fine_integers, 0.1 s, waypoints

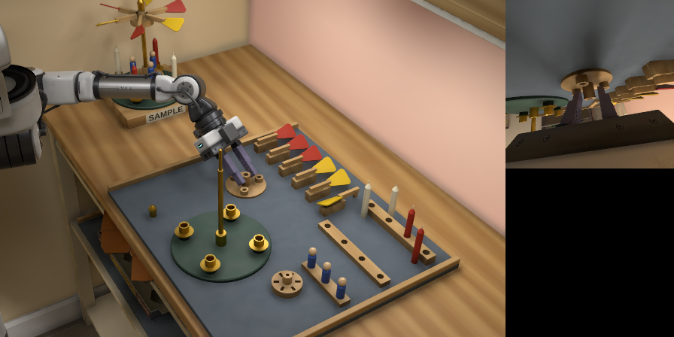R 705 -32 40, 23 -70 -68, 95 31 1, 29. Base. Camera 69 -1061 973, 43 67 -60, 85 -52 2
70481,-3195,4043,14096,19438,-6086,2917,0,0,0

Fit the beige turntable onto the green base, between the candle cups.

70493,-3166,4097,14139,19540,-6178,17,29,10,5
